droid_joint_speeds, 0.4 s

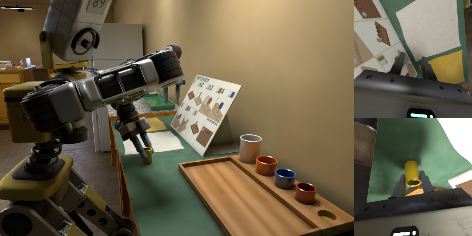R joints 108 -9 -107 122 86 -93 163, 274 5 42, 42 -28 -86, 55 83 0, 35. L joints 99 63 -77 109 -74 105 -66, 387 269 172, -4 -10 -99, -90 43 -1, 41. Torso joints 307. Base. Camera 283 -836 399, 11 96 -27, 99 -12 0

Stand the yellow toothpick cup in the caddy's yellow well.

[0.07, 0.07, 0.11, 0.03, 0.09, -0.05, -0.06, 0.77, 0.00, 0.00, 0.00, 0.00, 0.00, 0.00, 0.00, 0.62, 0.000, 0.000, 0.000, 0.000]
